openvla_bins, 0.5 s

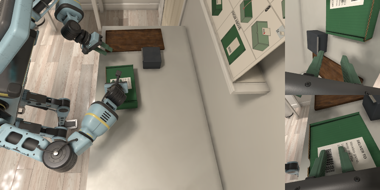R -139 -71 960, -11 -37 92, 99 -9 8, 28. L -191 -238 955, 67 29 69, -75 24 62, 40. Base. Camera 898, 3 -48 -87

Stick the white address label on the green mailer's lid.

131 129 92 128 128 128 65 130 103 133 134 123 140 93 128 128 128
